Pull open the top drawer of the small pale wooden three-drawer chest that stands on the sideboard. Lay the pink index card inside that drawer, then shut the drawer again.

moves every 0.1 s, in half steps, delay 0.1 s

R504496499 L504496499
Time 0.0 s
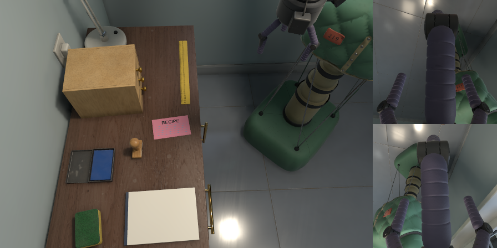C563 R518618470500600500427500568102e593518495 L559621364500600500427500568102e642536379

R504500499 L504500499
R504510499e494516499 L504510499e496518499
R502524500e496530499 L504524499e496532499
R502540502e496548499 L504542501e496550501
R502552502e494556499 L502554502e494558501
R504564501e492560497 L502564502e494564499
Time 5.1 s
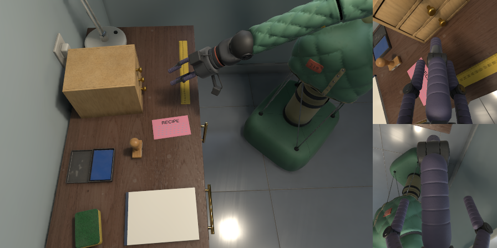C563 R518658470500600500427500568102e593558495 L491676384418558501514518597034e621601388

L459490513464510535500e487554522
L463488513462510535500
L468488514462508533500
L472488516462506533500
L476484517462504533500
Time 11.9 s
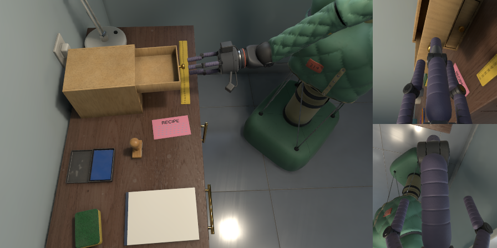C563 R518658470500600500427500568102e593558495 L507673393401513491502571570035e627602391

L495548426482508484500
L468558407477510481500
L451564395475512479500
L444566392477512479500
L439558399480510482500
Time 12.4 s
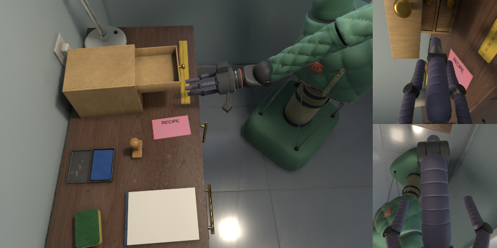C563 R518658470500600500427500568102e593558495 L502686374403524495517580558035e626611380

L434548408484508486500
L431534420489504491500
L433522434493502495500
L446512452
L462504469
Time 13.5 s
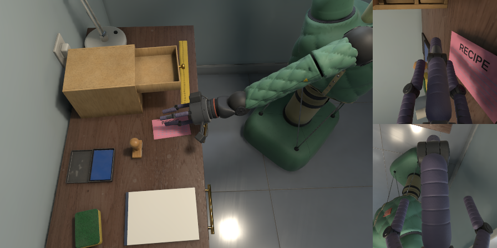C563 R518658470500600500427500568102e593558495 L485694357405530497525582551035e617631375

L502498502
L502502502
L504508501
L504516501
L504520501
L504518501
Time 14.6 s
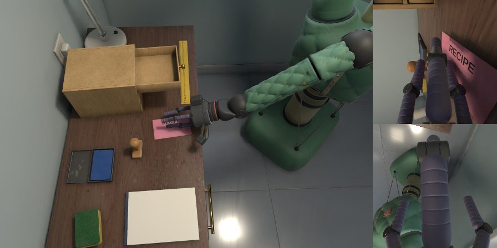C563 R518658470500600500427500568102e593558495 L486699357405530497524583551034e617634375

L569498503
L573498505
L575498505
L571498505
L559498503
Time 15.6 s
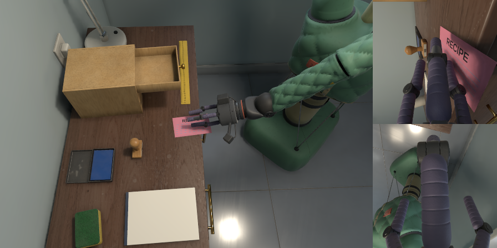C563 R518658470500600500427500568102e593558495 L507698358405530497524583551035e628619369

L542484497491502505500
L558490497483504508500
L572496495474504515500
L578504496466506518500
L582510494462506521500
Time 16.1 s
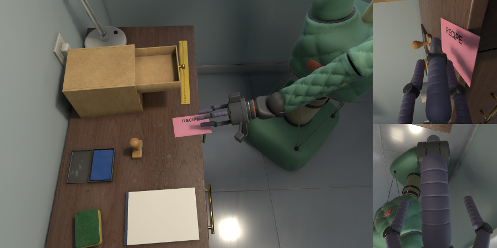C563 R518658470500600500427500568102e593558495 L517696357403525495521589541035e633615367

L580512494460506521500
L576516494460506521500
L566520498460506521500
L546532498464506521500
L524540499468506518500
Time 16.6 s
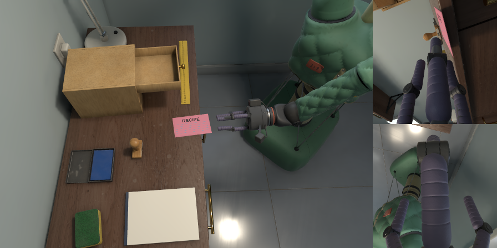C563 R518658470500600500427500568102e593558495 L532700356401509495508599514035e640619362

L508540499476504515500
L500532500483502510500
L500518500
hold
L502498500498500502500
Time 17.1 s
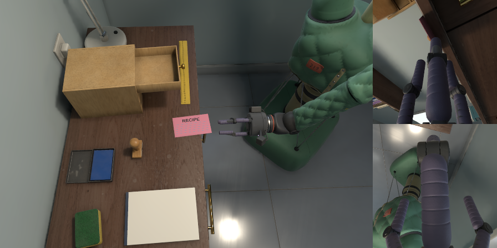C563 R518658470500600500427500568102e593558495 L533707355400500496500600500035e639631360

hold
hold
hold
L492498501
L480496503
L460496505
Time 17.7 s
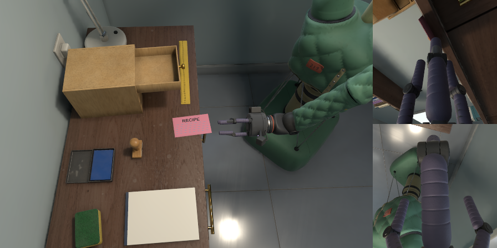C563 R518658470500600500427500568102e593558495 L533707355400500496500600500035e639632360

L446494505
L442496503
L446496501
L458496501
L470496500
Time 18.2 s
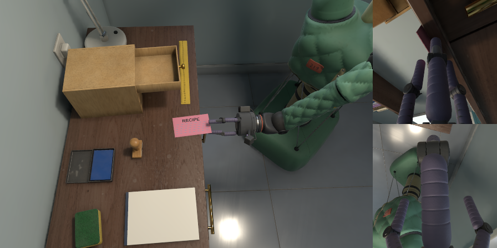C563 R518658470500600500427500568102e593558495 L522707356400499496499600500035e634635364

hold
hold
L500496500
L502496500500500500465
hold
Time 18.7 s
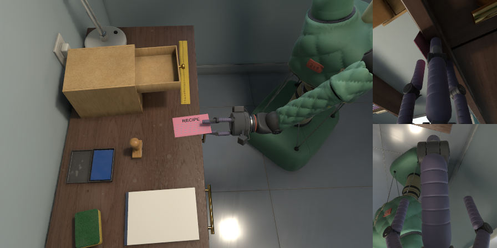C563 R518658470500600500427500568102e593558495 L518707356400500496500600500035e632637365

hold
hold
hold
hold
hold
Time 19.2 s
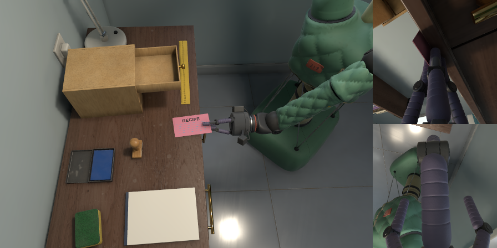C563 R518658470500600500427500568102e593558495 L518707356400500496500600500006e632637365

hold
L502486502
L502474502
L500448502500502498500
L501422504499502496500
L499394504499504494500
L497372508499506490500
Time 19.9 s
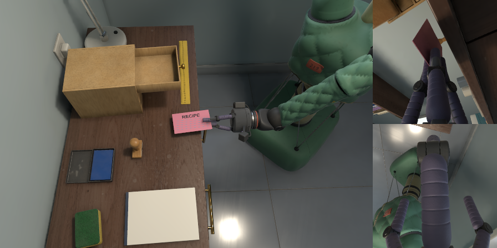C563 R518658470500600500427500568102e593558495 L518699356400501497501600500006e632631365

L493358509499508490500
L493352511498508488500
L493352511498508488500
L494354513498508488500
L487370522498508486500
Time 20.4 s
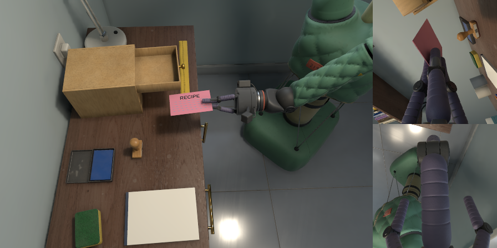C563 R518658470500600500427500568102e593558495 L516671358400509502508600499006e638607367

L474392534500510484500
L455426556499514478500
L437456574498516472500
L425482590496518468500
L419496597496518468500
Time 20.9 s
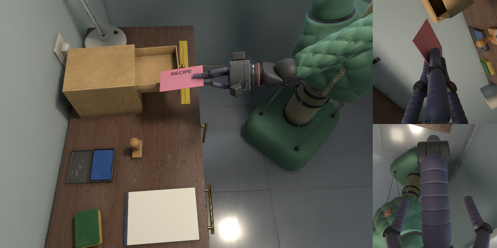C563 R518658470500600500427500568102e593558495 L508654368403523510523597496006e640592373

L427502590496516472500
L437504576497514476500
L447504563497512480500
L460502549498510484500
L471502538498506486500
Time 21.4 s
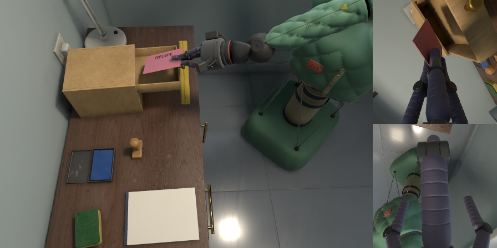C563 R518658470500600500427500568102e593558495 L494655385411541520540591490006e628592381

L485500522499504492500
hold
hold
hold
hold
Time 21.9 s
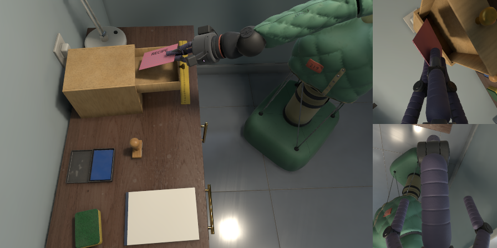C563 R518658470500600500427500568102e593558495 L490655389414545522544589489006e624594384

hold
hold
L504498501
hold
hold
L504496501
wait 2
L498502500
L488510500
L471522498
L457532493
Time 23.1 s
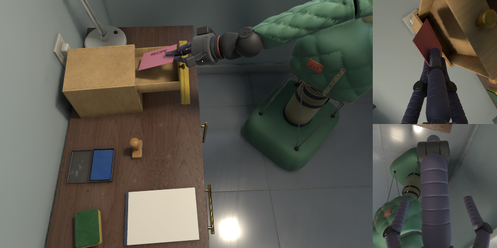C563 R518658470500600500427500568102e593558495 L489657389414545522544589488006e623595384

L455534494
L459530493
L471518496
L484510498500500502531
hold
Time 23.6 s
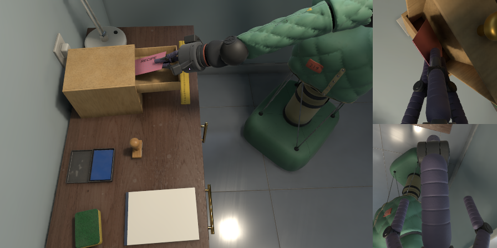C563 R518658470500600500427500568102e593558495 L480664388414546522544589489006e616608386

hold
hold
hold
hold
hold
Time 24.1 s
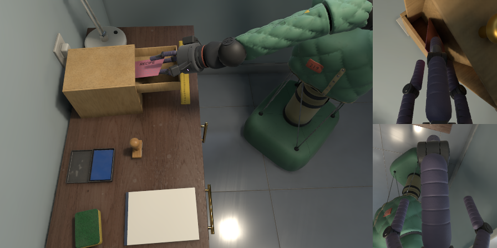C563 R518658470500600500427500568102e594558495 L479664388414545522543589489037e615610386

hold
L504498501500500498500
L504502501497500490500
L504508501496500480500
L506514501493500473500
L508518499492498471500
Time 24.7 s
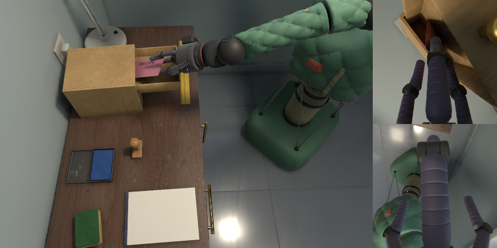C563 R518658470500600500427500568102e593558495 L479665388416549522547587487037e615611387

L513508494493498477500
L519496492
L533478492
L548464494500498500463
L565456504501494506500
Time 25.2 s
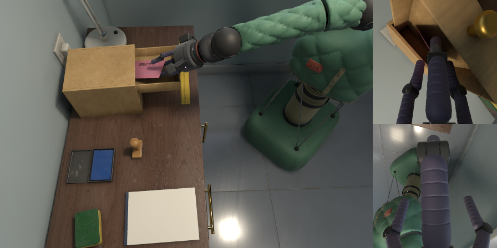C563 R518658470500600500427500568102e593558495 L481666387423561520559579484037e614612389

L576450515501488510500
L577456521502486512500
L565464520501488510500
L553476518501490508500
L544480515501490508500
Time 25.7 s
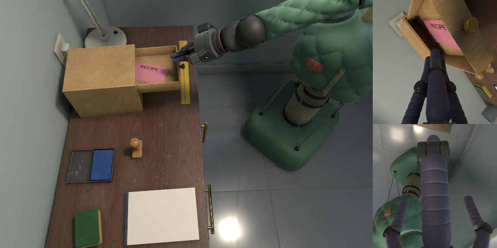C563 R518658470500600500427500568102e593558495 L494657390418556515555583489002e625590386

L542482515499490508500
L544482515499490508500
L544482517499490508500
L547486518501490508500
L538490517501492506500
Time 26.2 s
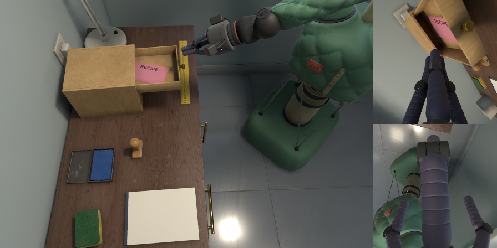C563 R518658470500600500427500568102e593558495 L502653392414550509550586493002e634585389

L528496511
hold
hold
hold
hold
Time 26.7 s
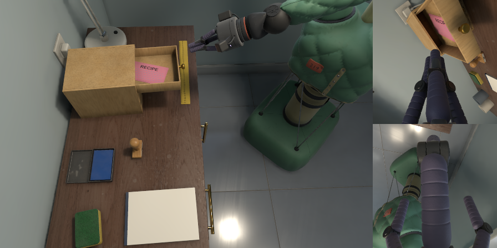C563 R518658470500600500427500568102e593558495 L507652394413548506548588495002e641588392

hold
hold
hold
Le489492495
hold
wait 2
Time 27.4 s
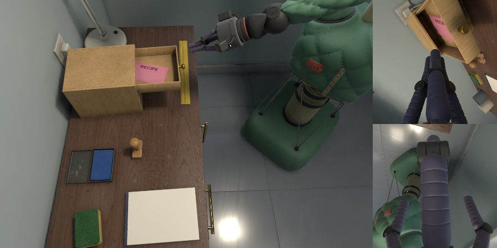C563 R518658470500600500427500568102e593558495 L507652394413548506548588495002e640587392

hold
Le489492495
hold
hold
Le491490495
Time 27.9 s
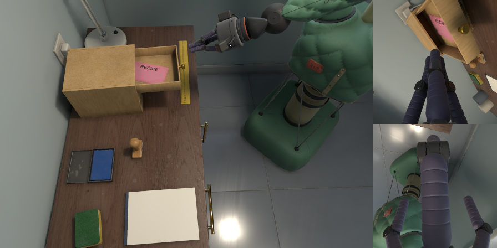C563 R518658470500600500427500568102e593558495 L507652394413548506548588495002e640586391

hold
Le487486494
hold
Le483482492
hold
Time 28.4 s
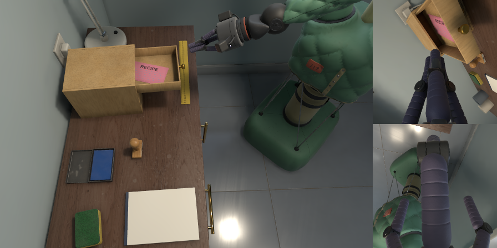C563 R518658470500600500427500568102e593558495 L507652394413548506548588495002e639583391

Le485482492
L504506501
L506516501
L508536501
L510550501501496504500
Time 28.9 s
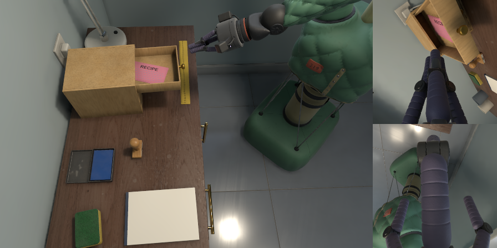C563 R518658470500600500427500568102e593558495 L507654394413548506548587495002e637581389

L510564501501492510500
L510564499502484516500
L510562497501478520500
L510554497501476520500
L508540497500478518500
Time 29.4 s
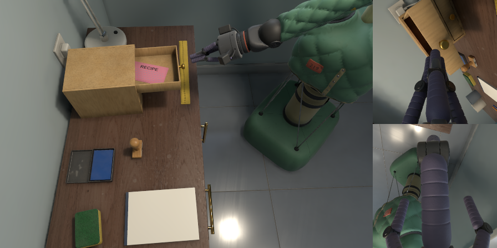C563 R518658470500600500427500568102e593558495 L508666394409542501542591499002e634588390

L506526497500484514500
L498510496
L488502498
L467498496
L445496495
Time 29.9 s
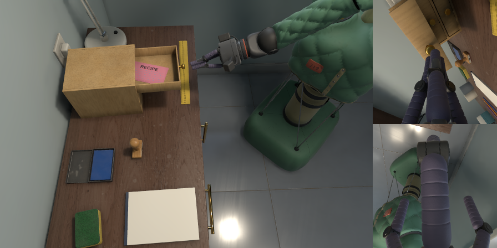C563 R518658470500600500427500568102e593558495 L508672394406534491534594503002e631593392

L418496492
L400496488
L388496488
L388496488
L398494491
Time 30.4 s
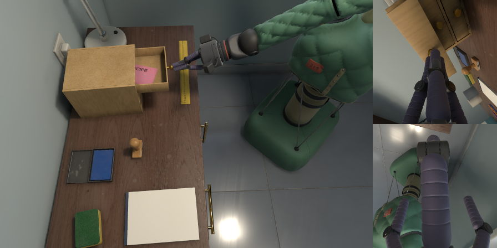C563 R518658470500600500427500568102e593558495 L491672392406534491534594503002e622603394

L414494491
L435494494
L451494496
L465494496
L475494497
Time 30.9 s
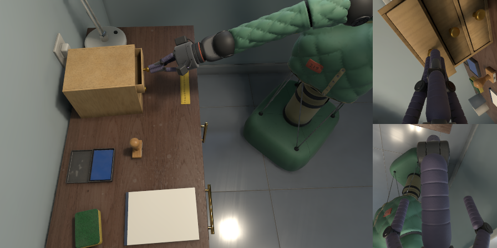C563 R518658470500600500427500568102e594558495 L473672390407534491534594503002e612618398

L486494498
L492496499
hold
L500496500
L500496500
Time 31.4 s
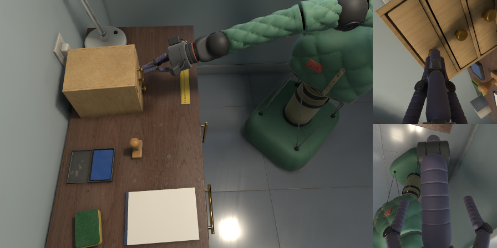C563 R518658470500600500427500568102e594558495 L469672390406534491534594503002e609623399

hold
L502496500
hold
hold
hold
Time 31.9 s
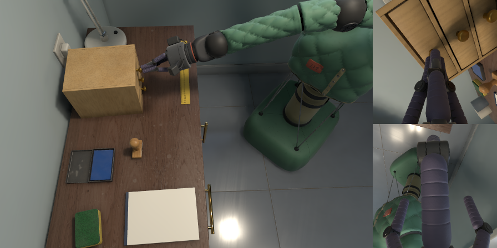C563 R518658470500600500427500568102e594558495 L468672390406534491534594503002e609624399

hold
L514496498
L524494501500500500540
L547488502500500500540
L567480508500500500540
L582470510500500500540
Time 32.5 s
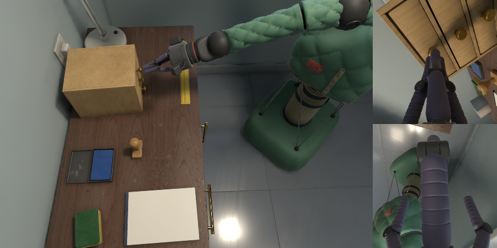C563 R518658470500600500427500568102e594558495 L471671390406534491534594503002e611621398

L584466510500500500540
L569470507500500500540
L551478504502500500540
L531486502502500500540
L516492500500500500540
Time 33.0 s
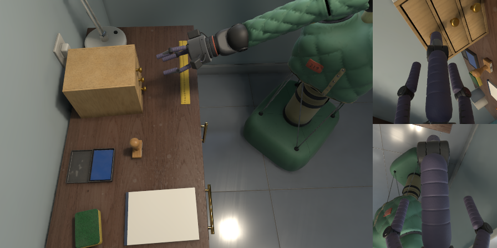C563 R518658470500600500427500568102e593558495 L485666392406533491533594503058e620604395

L508496499500500500525
L504494499
hold
hold
hold
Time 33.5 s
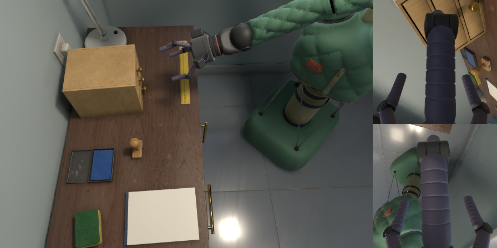C563 R518658470500600500427500568102e593558495 L486666392406534491533594503102e621603395

hold
hold
hold
L502496500
hold
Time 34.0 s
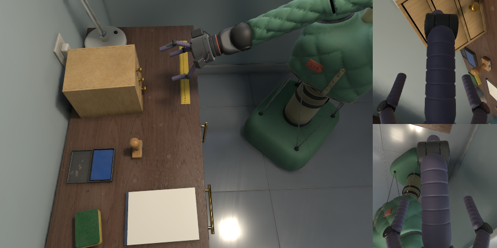C563 R518658470500600500427500568102e593558495 L486666392406534491534594503102e621603395

hold
hold
hold
hold
L502496500
done
